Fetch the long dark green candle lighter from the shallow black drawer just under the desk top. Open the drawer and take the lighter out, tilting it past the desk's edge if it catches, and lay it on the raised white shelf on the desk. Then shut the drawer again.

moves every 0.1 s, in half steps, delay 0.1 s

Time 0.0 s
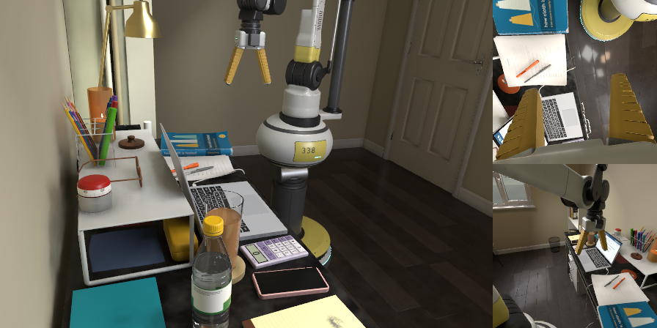C521 R507555567500600500595500532111e571463654

hold
R504504495
R510510486
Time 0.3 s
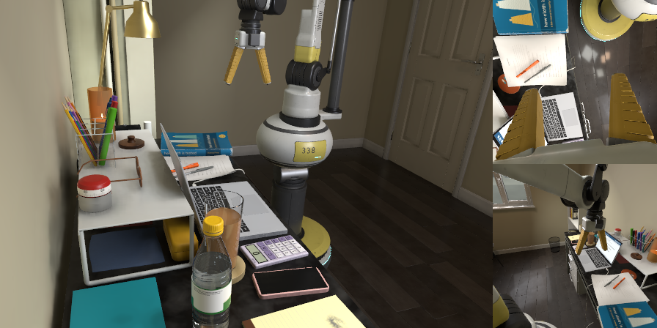C521 R507555567500600500595500531111e571463654

R521524471
R533538456
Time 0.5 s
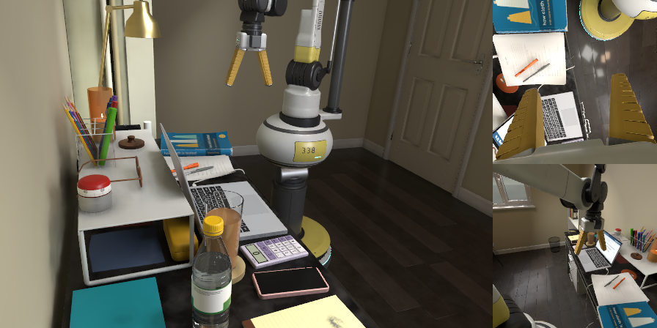C521 R509556565500600500595500531111e570463653

R543548442
R549552433
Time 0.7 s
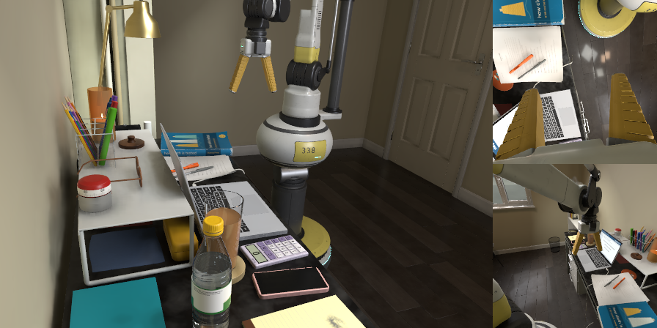C521 R514563558500600500595500531111e567463648

R551556429
R551558426
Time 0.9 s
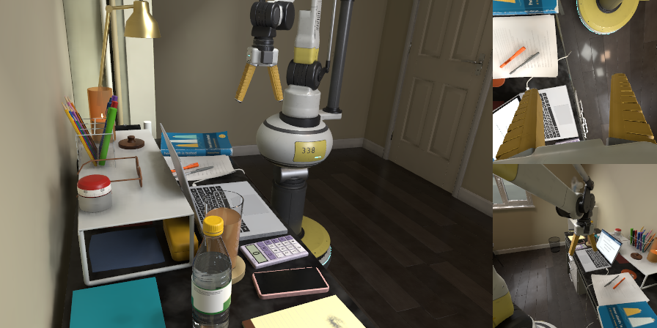C521 R518567552499600501595500531111e565463645

R552558428
R552556428
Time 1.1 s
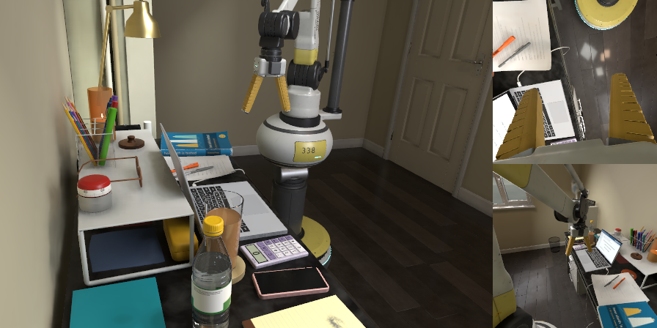C521 R525575542499600501595500531111e561464633

R551556426
R550556427
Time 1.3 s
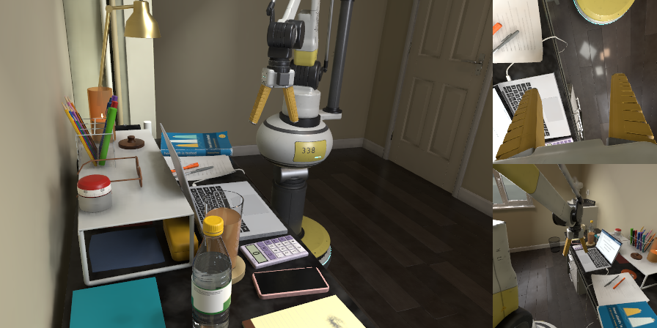C521 R531582534499600501595500531111e560466625

R548558428
R550558427
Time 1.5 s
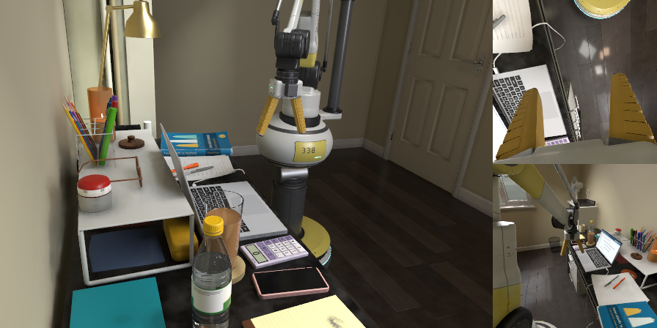C521 R537588526499600501595500531111e559469616

R547556427
R544556426
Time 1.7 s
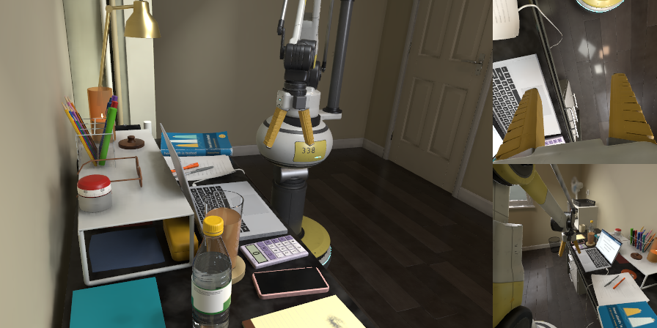C521 R541593520499600501595500531111e559471611

R544558426
R543558425
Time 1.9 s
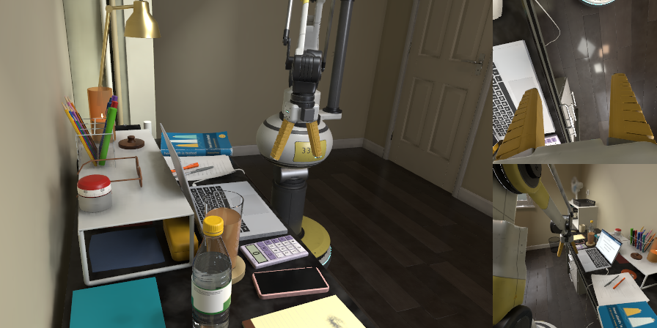C521 R545599512499600501595500531111e560476602

R542558423
R537558424
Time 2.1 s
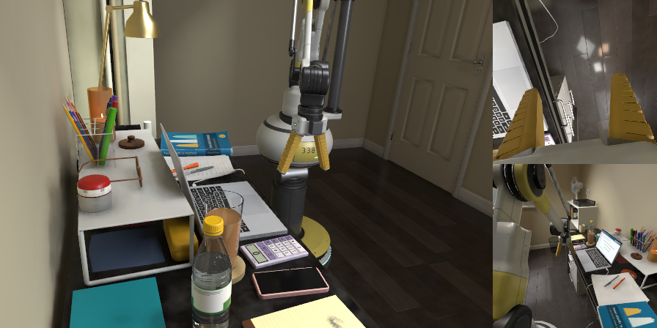C521 R550606503500600501595500531111e561482593

R536558422
R534558421
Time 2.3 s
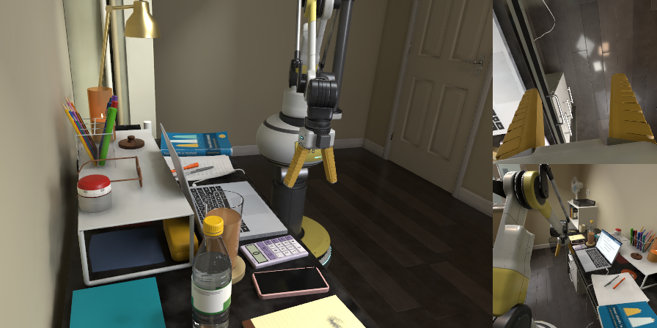C521 R554612495500600501595500531111e562488585

R530558419
R527560419
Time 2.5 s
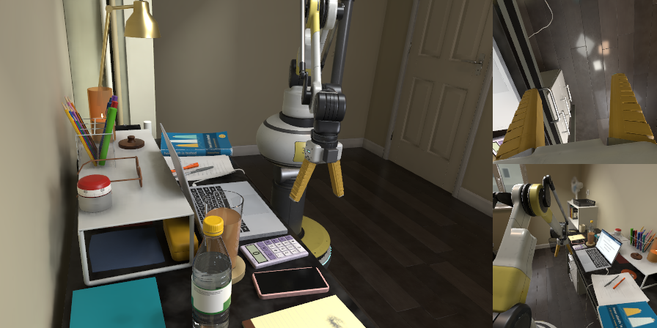C521 R559621484500600501595500531111e564501574

R522556422
R515550427
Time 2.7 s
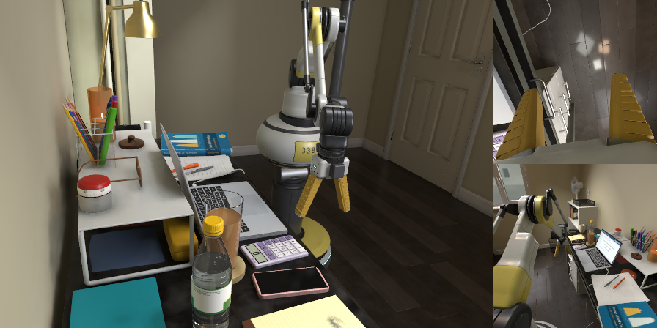C521 R561626477500600501595500531111e564505571

R507538442
R503526462
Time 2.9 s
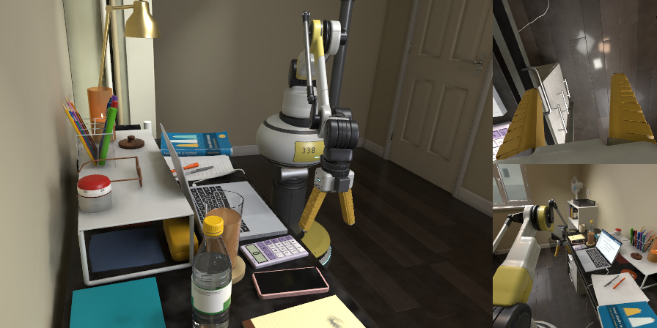C521 R562632468500600501595500531111e565518564

R501512480
hold
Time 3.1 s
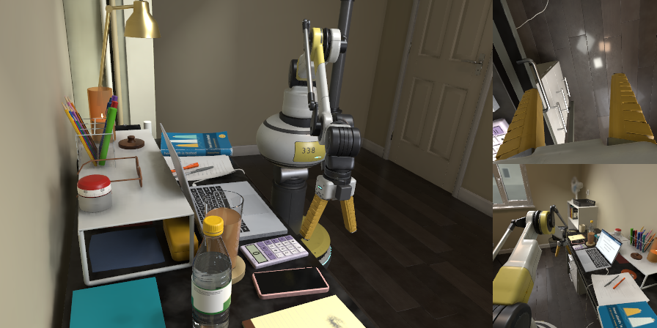C521 R562633466500600501595500531111e565521563

hold
hold
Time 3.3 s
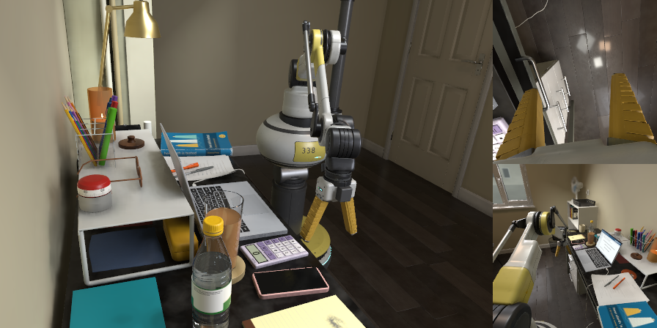C521 R562633466500600500595500531111e565522563

hold
R496508498
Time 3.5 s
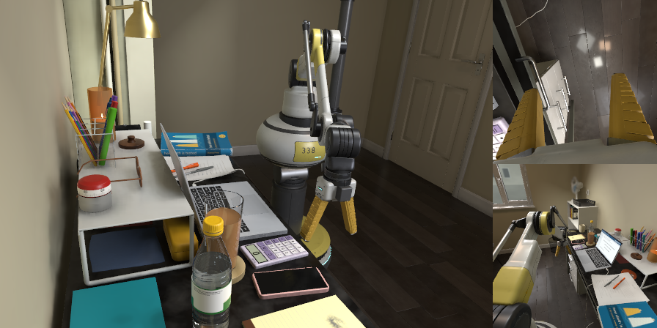C521 R562633466500600500595500531111e565521563

R491516497
R482530495
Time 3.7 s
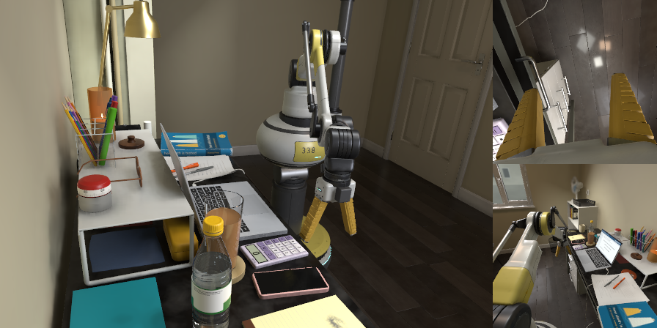C521 R562635465500600500595500531111e565522563

R478540496
R482542495
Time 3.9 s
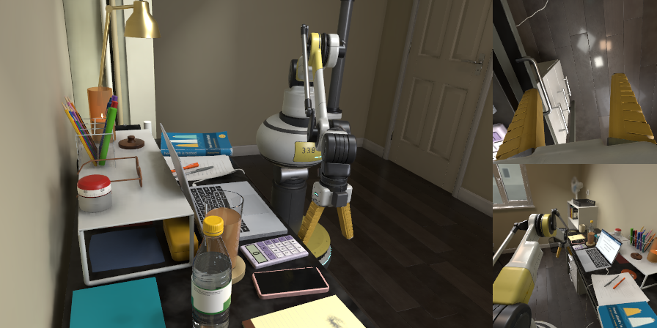C521 R559639465500600500595500531111e564526561

R488538496
R497532499
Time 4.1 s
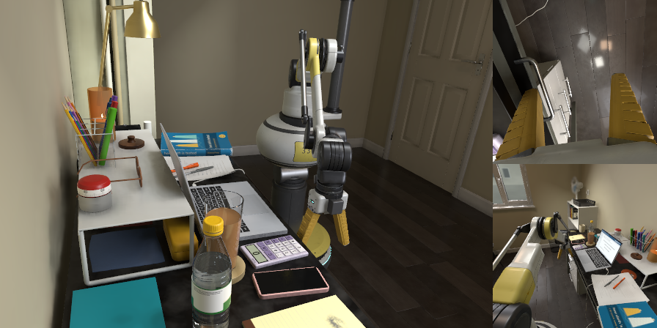C521 R558643464500600500595500531111e563528561

R507526503
R521514505
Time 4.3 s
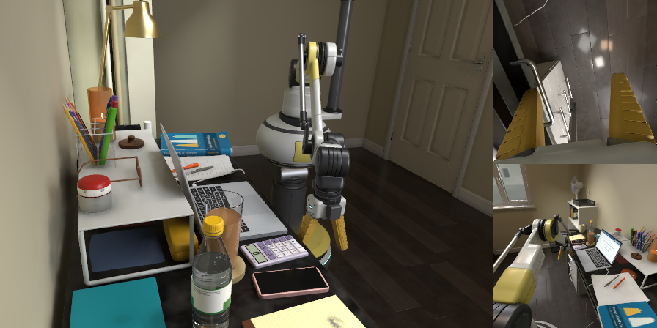C521 R558646464500600500595500531111e563531560

R534506511
R556502518
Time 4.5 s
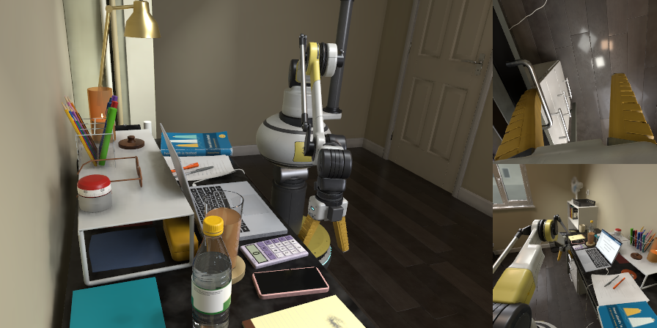C521 R560647465499600500595501531111e564531560

R571500522
R587500528
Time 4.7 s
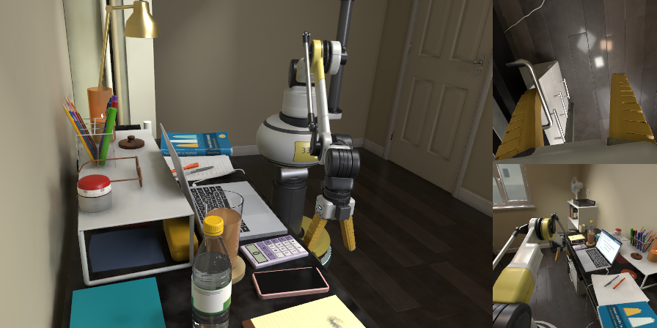C521 R566647467499600500595501531111e566529560

R599500532
R606500534
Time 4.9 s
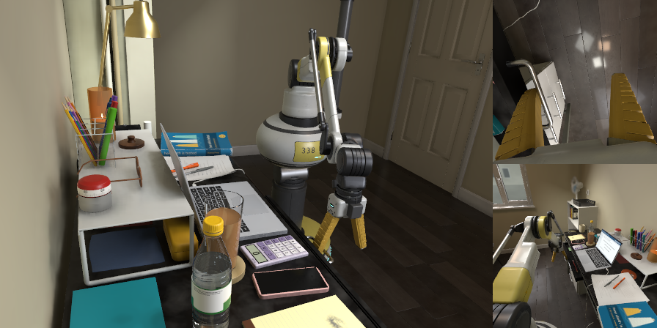C521 R575647470499600500595501531111e570527561

R609500535
R609500535
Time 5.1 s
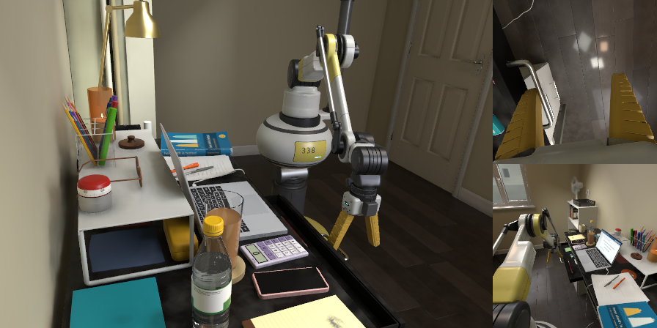C521 R588647474499600500595501531111e578523563

R609500535
R607500533
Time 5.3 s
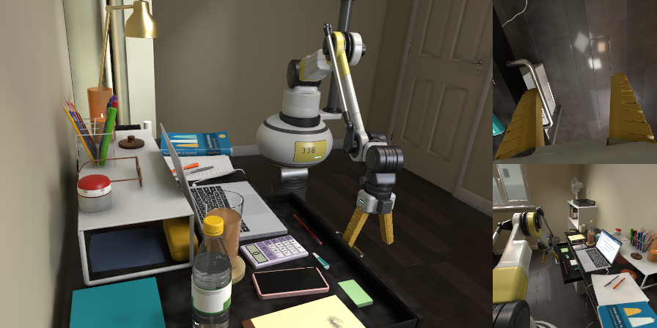C521 R596647477499600500595501531111e581523563

R601500531
R590500528
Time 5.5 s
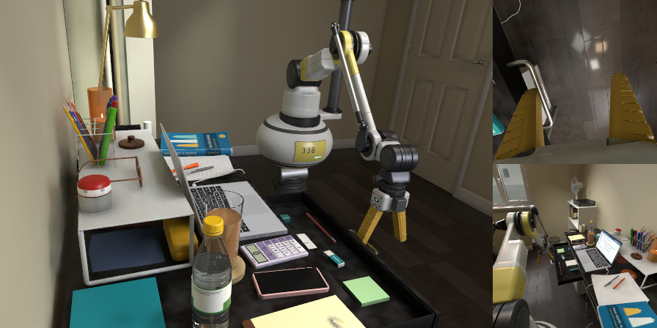C521 R607647481499600500595501531111e586522565

R573500523
R549500515
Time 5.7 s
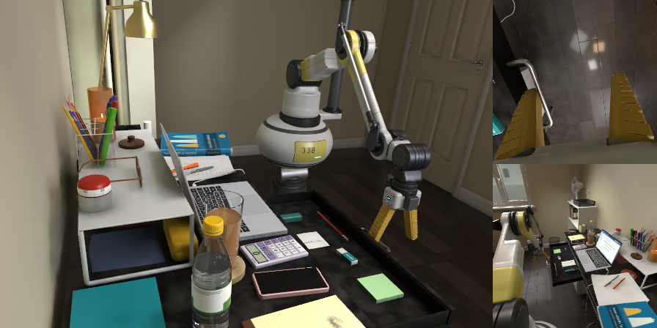C521 R616647483499600500595501531111e591521566

R533500509
R518502505
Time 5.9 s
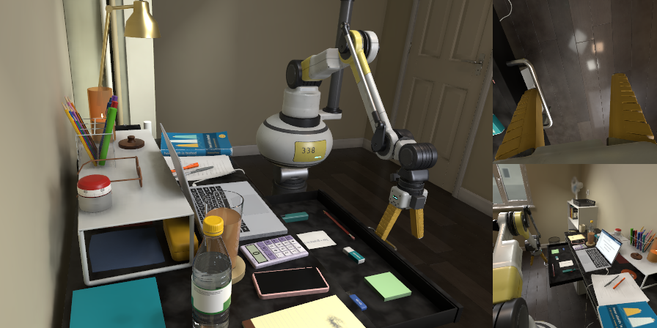C521 R620647485499600500595501531111e594521567

hold
hold
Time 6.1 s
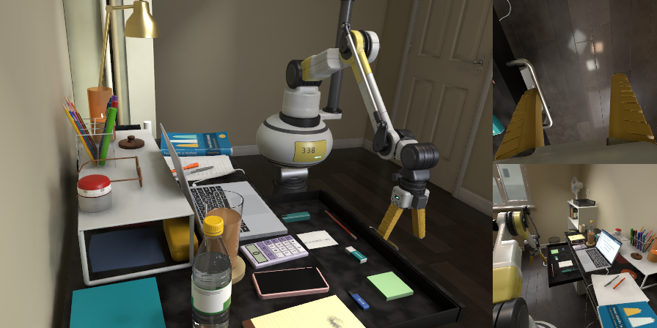C521 R620647485499600500595501531111e594521567

R511488502
R512470504502500499460
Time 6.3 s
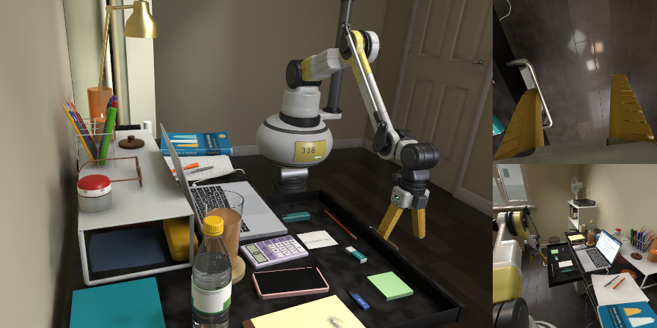C521 R621647485499600500595501531111e594521567

R508444509500502500460
R495430513500508500460
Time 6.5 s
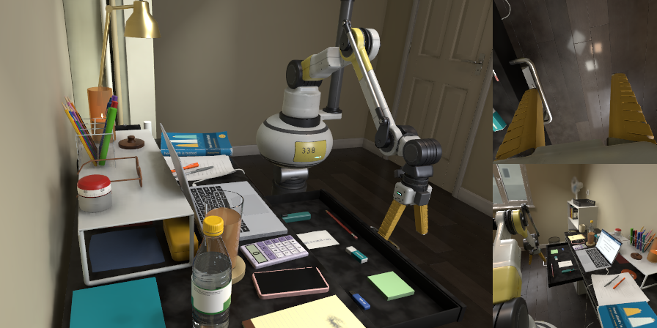C521 R622640486500600500595500530111e594516569

R455446523502518499500
R417470530503526498500
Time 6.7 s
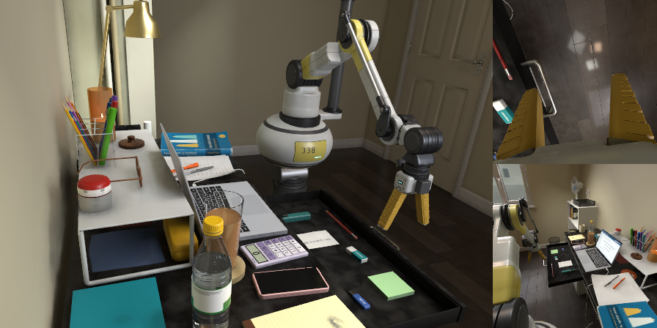C521 R620635487500600500596500527107e594513571

R397484534505530497460
R393488534504532499475
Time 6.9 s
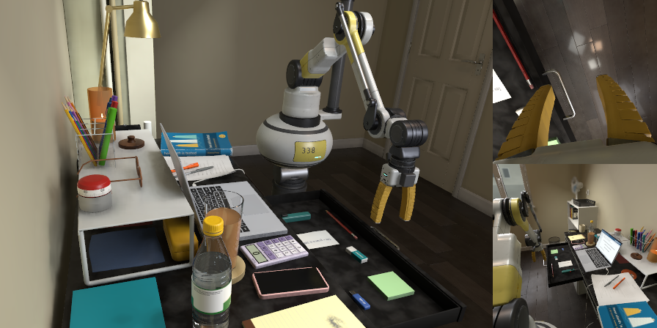C521 R607632492502600502599498513058e586505574

R394490533504534499500
R396488532506536498500
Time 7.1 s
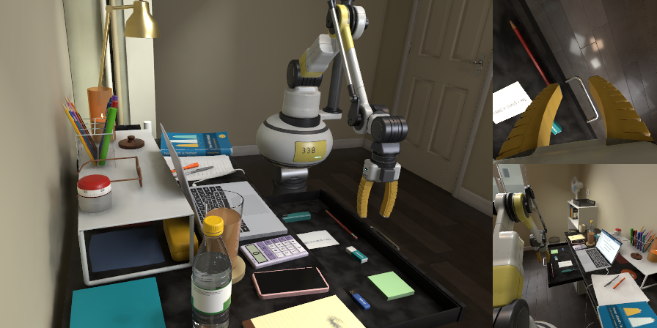C521 R595631496503600502600497500048e580501575

R407488530506536498500
R416492526504538499500
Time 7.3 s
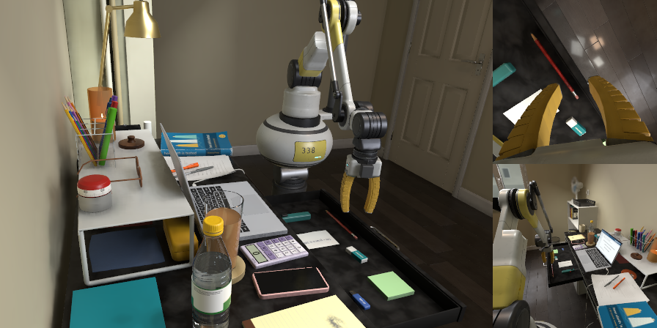C521 R585629499504600504599496487048e575498577

R427494521504538499500
R435494518506536501500
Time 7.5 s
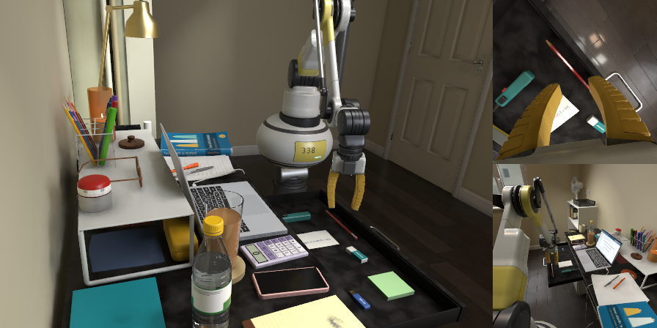C521 R579629501505600504597496475048e572497577

R442494515507536500500
R446494513506538498500
